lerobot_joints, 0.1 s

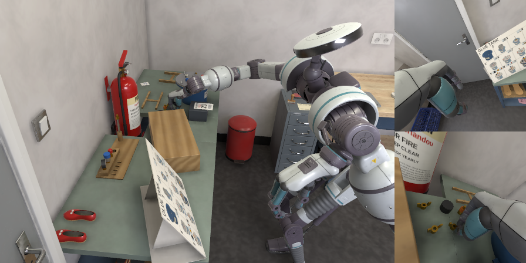R joints 57 69 -36 108 29 -76 77, 713 -539 24, 10 -6 -99, 74 -66 11, 0, tips 21 49 153, 25 68 154, 9 54 86. L joints 6 68 73 127 79 -108 26, 417 593 383, 0 0 -100, -97 -26 0, 40, tips 21 -27 153, 30 -88 155, 6 -88 154. Torso joints 401. Base. Camera 721 1152 1006, -8 -83 -56, -100 7 3
{"right_j1.pos": 57.1, "right_j2.pos": 69.5, "right_j3.pos": -35.8, "right_j4.pos": 108.5, "right_j5.pos": 28.8, "right_j6.pos": -75.7, "right_j7.pos": 77.1, "right_grip.pos": 0, "right_thumb_x.pos": 21.4, "right_thumb_y.pos": 49.4, "right_thumb_z.pos": 152.6, "right_index_x.pos": 24.8, "right_index_y.pos": 68.3, "right_index_z.pos": 154.5, "right_middle_x.pos": 8.9, "right_middle_y.pos": 53.7, "right_middle_z.pos": 85.5, "left_j1.pos": 6.1, "left_j2.pos": 68.1, "left_j3.pos": 73.1, "left_j4.pos": 126.7, "left_j5.pos": 79.0, "left_j6.pos": -107.7, "left_j7.pos": 25.5, "left_grip.pos": 34, "left_thumb_x.pos": 21.1, "left_thumb_y.pos": -27.5, "left_thumb_z.pos": 153.2, "left_index_x.pos": 29.7, "left_index_y.pos": -88.3, "left_index_z.pos": 154.5, "left_middle_x.pos": 6.0, "left_middle_y.pos": -88.1, "left_middle_z.pos": 154.3, "t1.pos": 401.0, "forward.pos": 0.0, "left.pos": 0.0, "turn_left.pos": 0.0}

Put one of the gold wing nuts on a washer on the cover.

{"right_j1.pos": 57.5, "right_j2.pos": 69.7, "right_j3.pos": -35.5, "right_j4.pos": 108.9, "right_j5.pos": 29.4, "right_j6.pos": -76.2, "right_j7.pos": 76.8, "right_grip.pos": 1, "right_thumb_x.pos": 22.5, "right_thumb_y.pos": 59.9, "right_thumb_z.pos": 149.0, "right_index_x.pos": 26.5, "right_index_y.pos": 58.8, "right_index_z.pos": 151.1, "right_middle_x.pos": 8.9, "right_middle_y.pos": 53.9, "right_middle_z.pos": 82.1, "left_j1.pos": 6.1, "left_j2.pos": 68.1, "left_j3.pos": 73.1, "left_j4.pos": 126.7, "left_j5.pos": 79.0, "left_j6.pos": -107.8, "left_j7.pos": 25.5, "left_grip.pos": 34, "left_thumb_x.pos": 21.0, "left_thumb_y.pos": -27.0, "left_thumb_z.pos": 153.2, "left_index_x.pos": 29.7, "left_index_y.pos": -88.4, "left_index_z.pos": 154.6, "left_middle_x.pos": 6.0, "left_middle_y.pos": -88.2, "left_middle_z.pos": 154.3, "t1.pos": 401.0, "forward.pos": -0.2, "left.pos": -0.1, "turn_left.pos": 0.0}
